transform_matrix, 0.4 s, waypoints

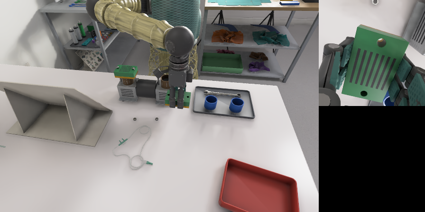R 880 98 124, -1 0 -100, -100 8 1, 58. Base. Camera 1398 125 603, -69 -14 -71, -14 99 -5
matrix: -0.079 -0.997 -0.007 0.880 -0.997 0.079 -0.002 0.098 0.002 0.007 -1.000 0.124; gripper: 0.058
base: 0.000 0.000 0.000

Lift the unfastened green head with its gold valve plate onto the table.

matrix: -0.080 -0.997 0.002 0.898 -0.997 0.080 0.000 0.105 0.000 -0.002 -1.000 0.031; gripper: 0.048
base: 0.000 0.000 0.001
